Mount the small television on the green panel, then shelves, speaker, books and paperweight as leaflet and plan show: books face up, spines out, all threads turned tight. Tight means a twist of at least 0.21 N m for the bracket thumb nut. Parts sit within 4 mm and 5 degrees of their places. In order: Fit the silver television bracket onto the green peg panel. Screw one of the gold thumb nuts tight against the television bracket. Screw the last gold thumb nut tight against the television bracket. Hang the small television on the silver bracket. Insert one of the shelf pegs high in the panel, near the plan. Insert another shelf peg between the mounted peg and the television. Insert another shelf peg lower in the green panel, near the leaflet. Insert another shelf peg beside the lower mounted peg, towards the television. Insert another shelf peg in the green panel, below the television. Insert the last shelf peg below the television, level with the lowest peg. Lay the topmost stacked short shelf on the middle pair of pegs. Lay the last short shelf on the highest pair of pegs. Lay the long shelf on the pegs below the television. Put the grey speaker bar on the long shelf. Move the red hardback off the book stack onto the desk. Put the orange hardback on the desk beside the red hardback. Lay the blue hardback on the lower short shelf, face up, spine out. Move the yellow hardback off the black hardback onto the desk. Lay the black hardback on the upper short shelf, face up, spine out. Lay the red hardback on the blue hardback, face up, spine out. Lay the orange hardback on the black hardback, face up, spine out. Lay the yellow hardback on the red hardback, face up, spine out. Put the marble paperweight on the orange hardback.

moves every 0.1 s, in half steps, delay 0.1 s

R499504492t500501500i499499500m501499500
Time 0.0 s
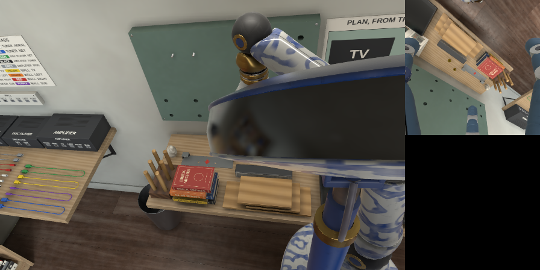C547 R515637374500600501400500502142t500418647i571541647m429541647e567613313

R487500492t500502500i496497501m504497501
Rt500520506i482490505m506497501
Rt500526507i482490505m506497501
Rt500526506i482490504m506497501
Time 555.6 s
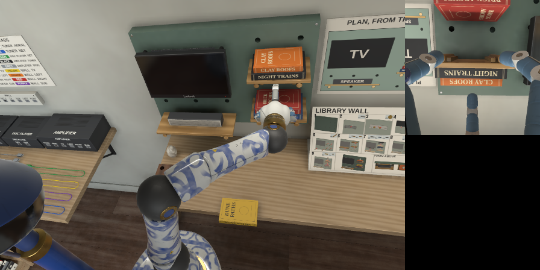C547 R534670428518535592418454533080t500450647i541523647m459523647e457634327

R490510451t500509500i496498500m505498500
R496506473t500512500i495498500m505498500
R500502491t500503499i495498499m505498499
Rt500510498i482490495m517490495
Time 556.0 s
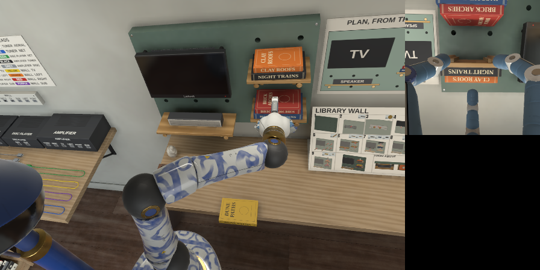C547 R533672419517535592418454533062t500460647i533519647m467519647e449633329

Rt500504500i499499500m501499500
Rt500511498i491494497m510494497
Rt500499501i506503502m494503502 B502507500
Rt500498501i506503502m494503502 B506519500
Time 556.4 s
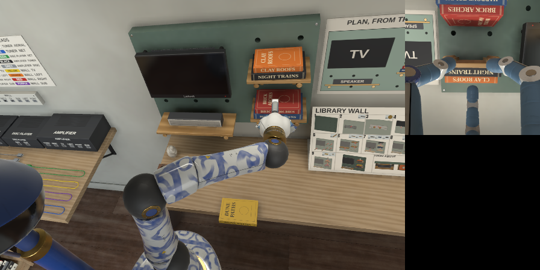C547 R533672419517536592418454533043t500468645i524514645m476514645e449633328

Ri507504502m492504502 B510531500
B512542500
B515550501
B517556501
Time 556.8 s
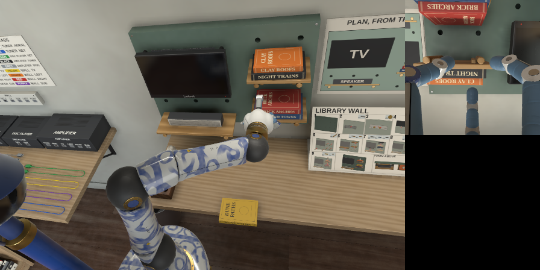C547 R519672426517536592418454533055t500464647i531518647m469518647e438633335

B518558500
B517557500
B515553501
B513545501
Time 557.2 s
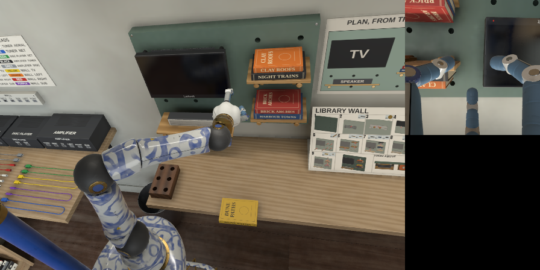C547 R496672439517536592418454533056t500464647i531518647m469518647e415633347

B511535500
B507523500
hold
R503500496
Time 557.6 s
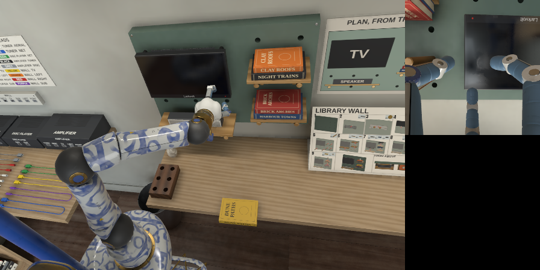C547 R483672446517536592417454533056t500464647i531518647m469518647e401633354

hold
hold
hold
hold
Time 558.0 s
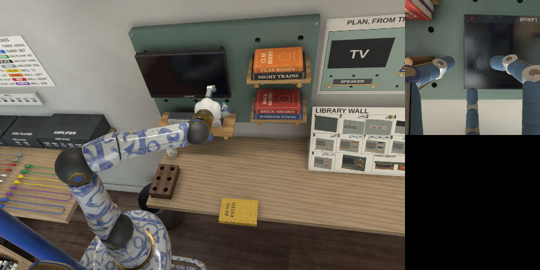C547 R483672445517536592417454533056t500464647i531518647m469518647e400633354

hold
hold
R513520490504500500500
R527544477508500498500
R531564463508500498500
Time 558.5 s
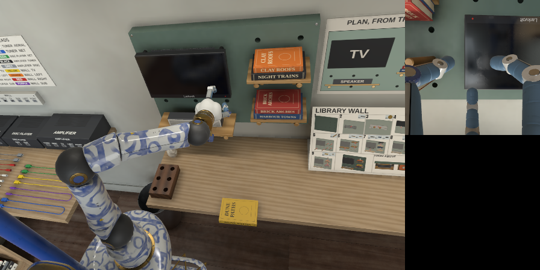C547 R484674444517535592417454532056t500464647i531518647m469518647e402633354

R525576453508500498500
R518582448508500498500
R513586443508500498500
R511586442506500499500
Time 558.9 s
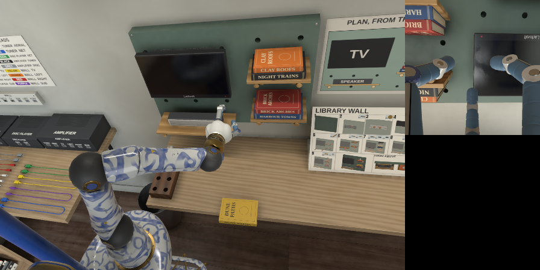C547 R490689435517528594417453529056t500464647i531518647m469518647e411635349

R508586441506500499500e557520460
R505586440506500499500e560526454
R505586440504500500500e562530453
R502586442504500500500e564536453
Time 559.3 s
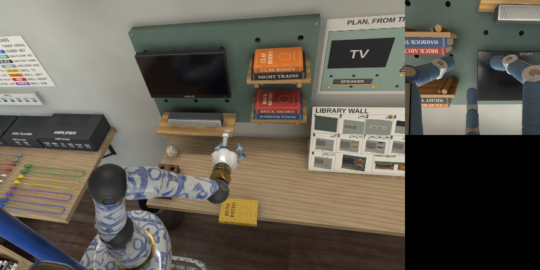C547 R492708422518523596417452527056t500464647i531518647m469518647e424639341

R500588443504500500500e562544449
R499588441504500500500
R499586441504500500500
R497586442504500500500
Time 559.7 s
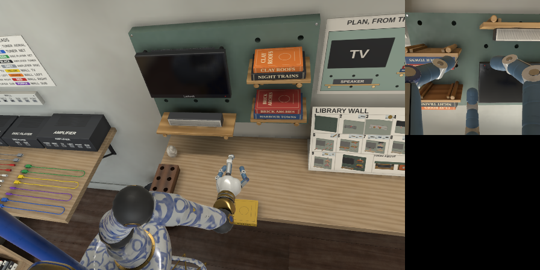C547 R493728409518518597416451525056t500464647i531518647m469518647e438649330

R496588444504500498500
R496588444504500498500
R495588443504500500500e543578445
R494588443504500500500e536584446
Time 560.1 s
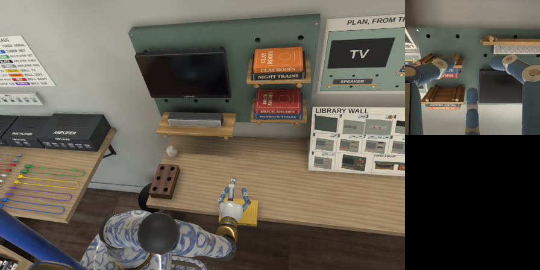C547 R492747396519514597416451523056t500464647i531518647m469518647e450664319

R493588446504500500500e530586451
R492590449504500500500
R492590449506500499500
R489590452506500499500
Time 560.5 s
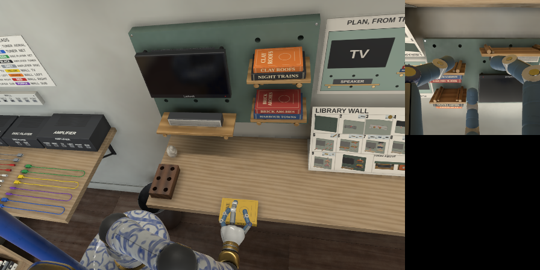C547 R490767384519510598416450521056t500464647i531518647m469518647e457683307

R487586458506500499500
R486578465506500499500
R486568474505502497500
R487556486505502497500
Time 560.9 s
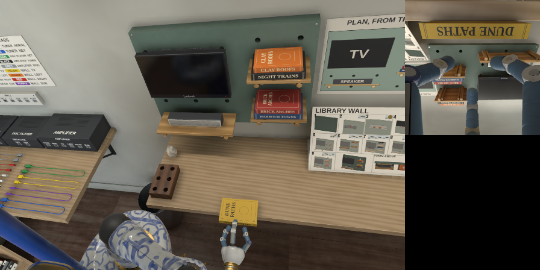C547 R488785375519504598415450518056t500464647i531518647m469518647e460704301

R487542495506500499500e498556490
R493522499e497532493
hold
R500500500
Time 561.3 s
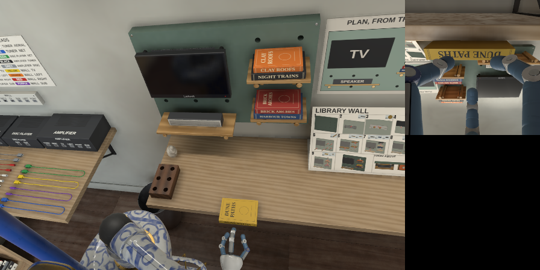C547 R485794373519499598415450516056t500464647i531518647m469518647e460715298

hold
hold
hold
R507506519
R512514541
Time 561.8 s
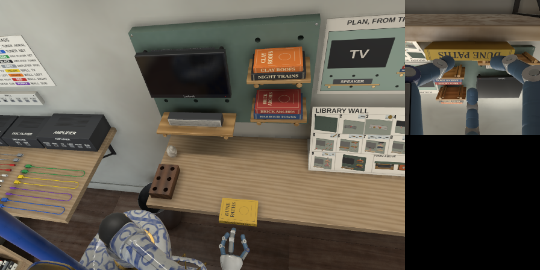C547 R485795373519500598415450516056t500464647i531518647m469518647e460715298

R516516552
R515514555
R512508554
R511502548
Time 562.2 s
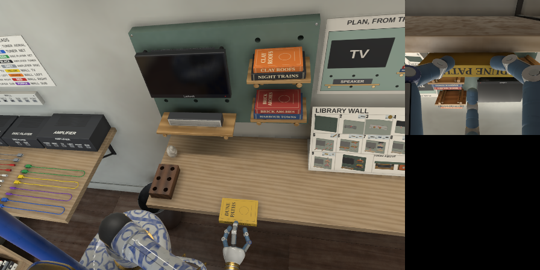C547 R488798383519499598415450516056t500464647i531518647m469518647e463719303

R508496536e508498512
R505492524e501498502
R501494513e500496500
R500498504
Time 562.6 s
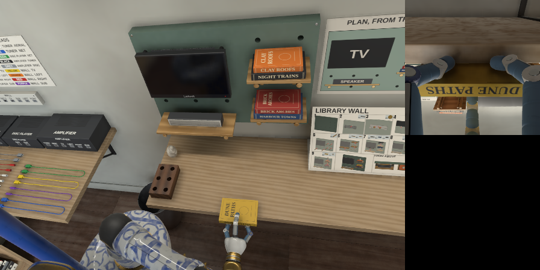C547 R490797391519500598415450516056t500464647i531518647m469518647e465720306

hold
hold
Rt500509500i492496500m508496500
Rm507496502
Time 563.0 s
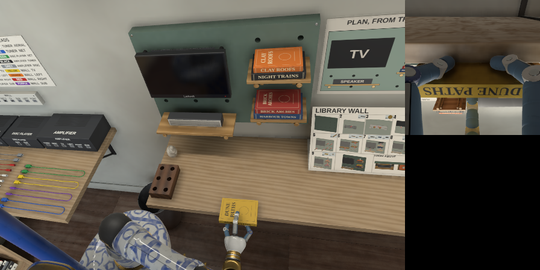C547 R490797392519500598415450516056t500464647i531518647m469518647e465720307

Ri493496500m516491494
Rt500504500i495497500m516491494
Rt500505499i494497499m516491493
Rt500507499i493497499m515492492
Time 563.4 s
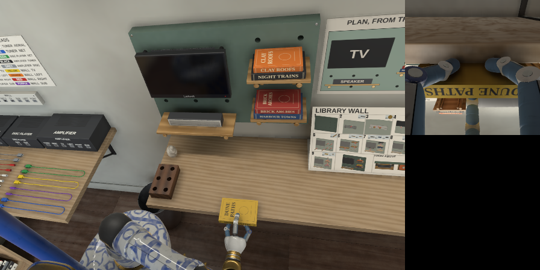C547 R490797392519500598415450517036t500472647i525514647m482510644e465720307

Rt500508497i493497498
Rt500509497i492499498
Rt500509496i492500497m514492492
Rt500509496i492502497
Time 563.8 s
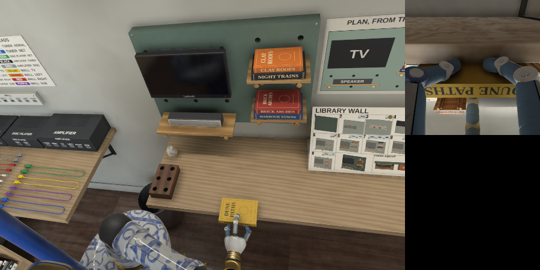C547 R490797392519500598415450517032t500473647i523512647m484510643e465720307

hold
hold
R500476496
R499450494
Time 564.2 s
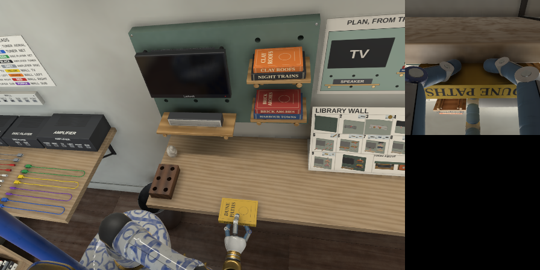C547 R490797392519500598415450517032t500474646i523513646m484511643e465720307

R504434498t500499501i499501500
R511424504t500498501i499502500
R524414513t500498502i497503501
R534406522504500500500t500501501i493507501e492434512
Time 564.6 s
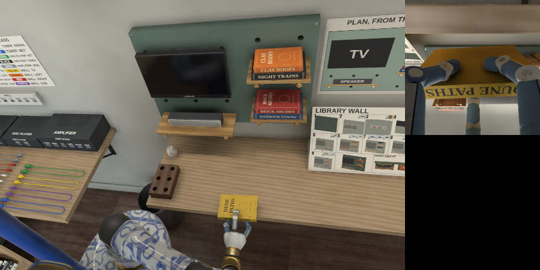C547 R491784391519501598415450517033t500472647i526510646m486510643e464707306

R539404526506500499500t500504500i490510500e488434512
R539404526505500497500t500506498i489509499e488436517
R541402527505500497500e488436521
R542404529506500499500e488442521
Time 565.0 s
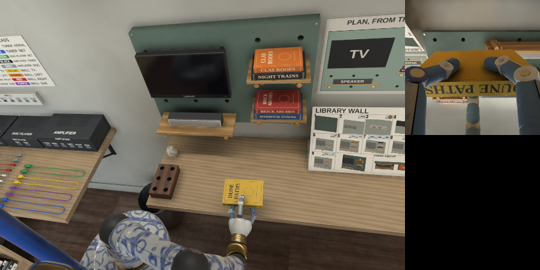C547 R499763397519498598415450516033t500472648i525512648m485510643e462691309

R545404530e487446524
R545406530506500499500
R547408531
R547410531505502497500
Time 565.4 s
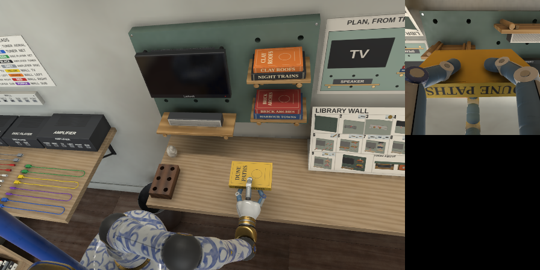C547 R509742403519495598415450514033t500473647i524513648m484510643e459678315

R547408535505502497500
R548410537506502499500
R550414541506500499500e496480524
R551416543505502497500e500488524
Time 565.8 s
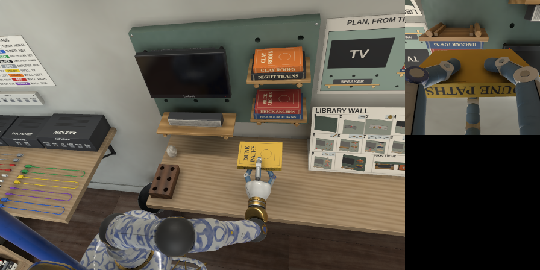C547 R519722411519492598414450513033t500473647i524513648m484510643e457670322

R550420545504502498500
R546426551
R542440551
R536454549
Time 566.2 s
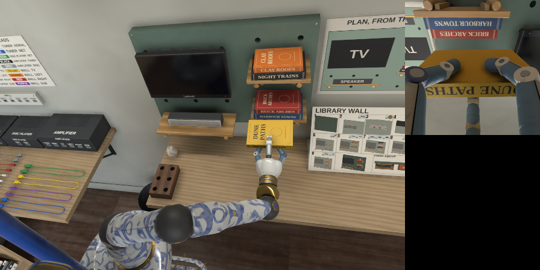C547 R530705421519489598414451511033t500473647i524513648m484510643e457667329

R527468543
R519480535
R509488520
hold
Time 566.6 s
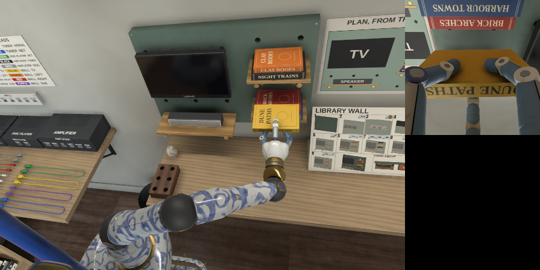C547 R536697431519489598414450511033t500473647i524513648m484510643e459667336

hold
hold
R507504525496500500500
R516508552492500502500
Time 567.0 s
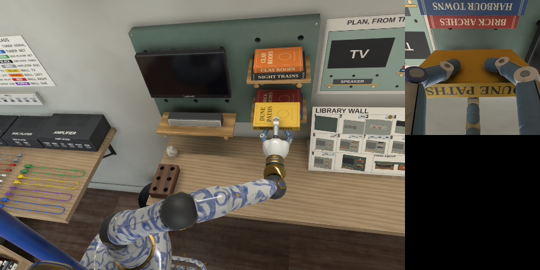C547 R536697431520489597414450512033t500473647i524513648m484510643e459667336

R518510567490500502500
R517510565488500503500e517516541
R516512552490500502500
R512514541493500503500
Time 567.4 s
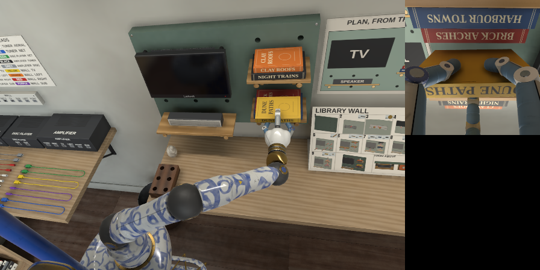C547 R540699444519497598415450515033t500473647i524513648m484510643e463670345

R506520523
R502520510
R501514502
hold
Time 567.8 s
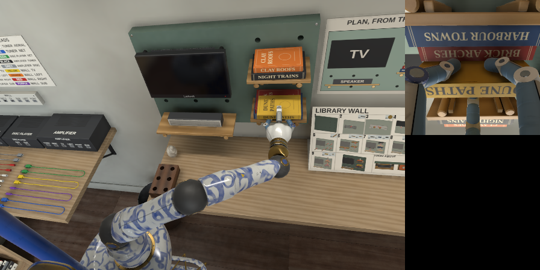C547 R542703450518500598415449516033t500473647i524513648m484510643e465673349

hold
hold
Ri503501498m492504499
R499500503t500506498i505502498m493504499
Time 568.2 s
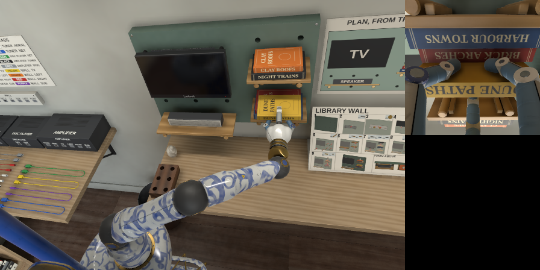C547 R542704450519500598415449516033t500473647i523514648m484511643e465674349

Rt500508497i507503498m493504498
Ri503501499m492505498
Rt500504499i499499501m489506501
Rt500499501i497498501m487508502
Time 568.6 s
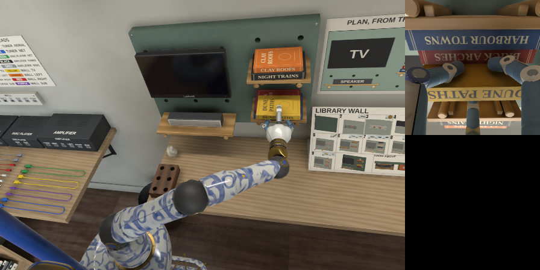C547 R542704450519500598415449516038t500479645i528516646m476515641e465674349

Rt500495502i497499501m486508502
R500500500t500491503m489506500
Rt500490502
hold
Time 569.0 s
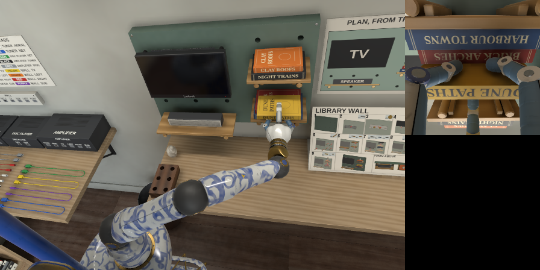C547 R542704450519500598415449516051t500475647i525515647m461524643e465674349

Rt500501499m499500501
Rt500506499m500500503
Rt500496499i506503500m511493504
R500510500t500487499i511506500m507495503
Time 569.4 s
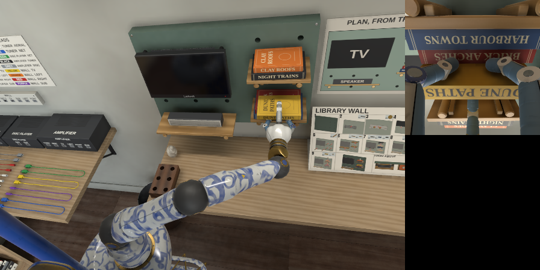C547 R542704450519500598415449516055t500471647i525515647m458525644e465674349

R498520496t500481499i515508500m500499501
R496516478t500486499i512507500m495503500
R491504456
R487496444t500497500
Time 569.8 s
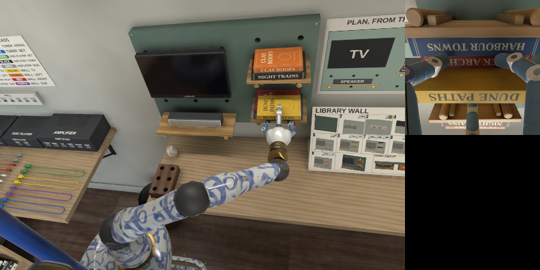C547 R541707448519500598415449516073t500455646i538522647m461522646e465674348

R487492444
R491480462499500498500m499500500
R493464481e484480485
R496458495
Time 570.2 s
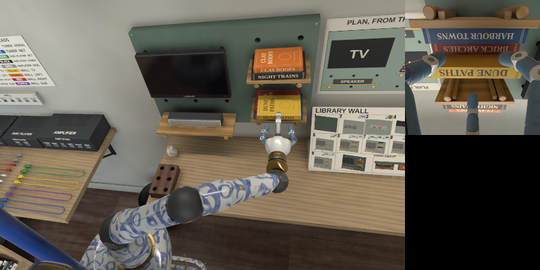C547 R539705437519500598415450517079t500452646i541524647m459524646e462669342

R497462499501500497500
R499478503
R498494501500500500500
R500500500
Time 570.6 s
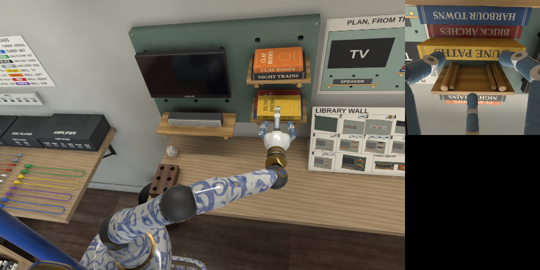C547 R538697437519500598415451517080t500452646i541524647m459524646e459666341

hold
R501500502
R502500510500498500500
R505500520
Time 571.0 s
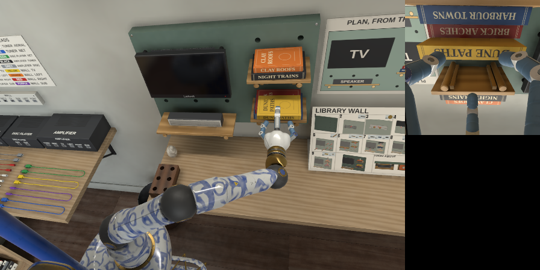C547 R538697437519500598415451517080t500452646i541524647m459524646e459666341

R506500522501498502500
R503498521
R500498520
R500498520500502500500
